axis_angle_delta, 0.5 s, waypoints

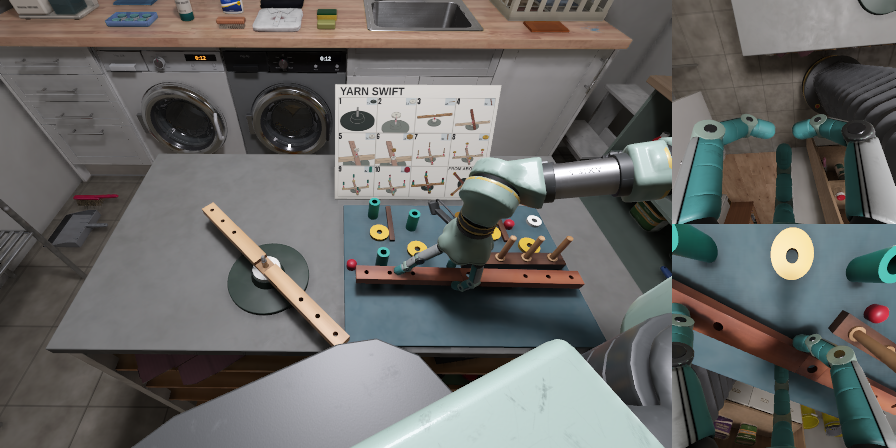R 317 -382 61, -1 0 -100, -41 -91 0, 85, tips 0 -106 133, 21 8 149, -21 8 149. L 381 318 295, 0 0 -100, 3 -100 0, 22, tips 0 19 133, 17 -10 133, -16 -10 133. Base. Head -24 50. Camera 95 -31 627, 59 -26 -77, -40 -92 0

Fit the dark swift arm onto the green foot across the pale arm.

right position: 0.4 0.8 3.8; rotation: 0.04 0.11 0.99 0.8; gripper: 7.0; thumb: 0.0 0.0 0.0; index: -1.4 -0.2 -0.5; middle: 1.5 -0.2 -0.5
left position: 0.0 0.0 0.0; rotation: -0.95 0.32 -0.05 0.1; gripper: 2.2; thumb: 0.0 0.1 0.0; index: 0.0 0.0 0.0; middle: 0.0 -0.1 0.0
base: 0.0 0.0 0.0
